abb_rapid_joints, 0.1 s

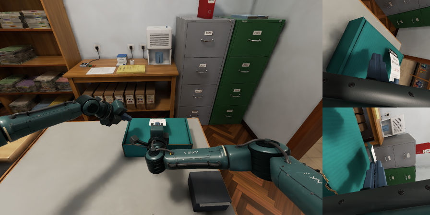R joints 62 14 -97 91 -18 -82 12, 582 -11 165, 98 -4 -21, 21 -2 98, 0. L joints 78 40 -90 82 86 -36 -120, 628 122 174, 49 -50 -71, 16 -75 64, 0. Torso joints 472. Base. Head -3 36. Camera 117 -4 596, 81 -4 -58, -5 -100 0
T_ROB_R: MoveAbsJ [61.8,14.5,-96.7,91.3,-17.7,-81.8,11.6], vmax, fine, tool0;
T_ROB_R: g_MoveTo 0.2;
T_ROB_L: MoveAbsJ [77.7,39.9,-90.2,81.8,85.6,-36.0,-119.7], vmax, fine, tool0;
T_ROB_L: g_MoveTo 0.0;
Set_torso [471.7];
Set_base [0.0,0.0,0.0];
Set_head [-2.9,35.6];

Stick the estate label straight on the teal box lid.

T_ROB_R: MoveAbsJ [60.6,14.1,-97.2,89.6,-18.8,-80.8,12.7], vmax, fine, tool0;
T_ROB_R: g_MoveTo 0.3;
T_ROB_L: MoveAbsJ [77.6,35.1,-90.5,78.8,83.3,-36.0,-117.1], vmax, fine, tool0;
Set_base [-0.1,0.0,0.0];
